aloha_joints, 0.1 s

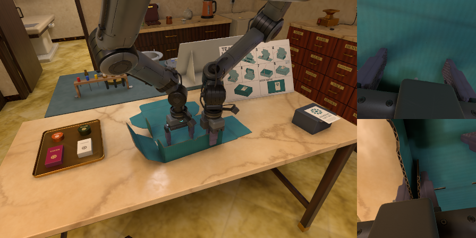R joints 27 22 -93 88 -49 -55 67, 196 -51 837, 1 0 -100, 93 -36 1, 15. L joints 42 6 -103 63 -50 -33 119, 316 11 815, 0 0 -100, -35 -94 0, 94. Torso joints 672. Base. Camera -209 485 1402, 61 -55 -57, -69 -72 -4
[0.737, 0.106, -1.795, 1.092, -0.865, -0.582, 2.078, 1.00, 0.475, 0.376, -1.625, 1.537, -0.854, -0.956, 1.172, 0.16, 0.672, 0.000, 0.000, 0.000]

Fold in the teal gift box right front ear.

[0.727, 0.106, -1.805, 1.075, -0.843, -0.571, 2.062, 1.00, 0.473, 0.376, -1.623, 1.540, -0.864, -0.955, 1.173, 0.51, 0.672, 0.000, 0.000, 0.000]
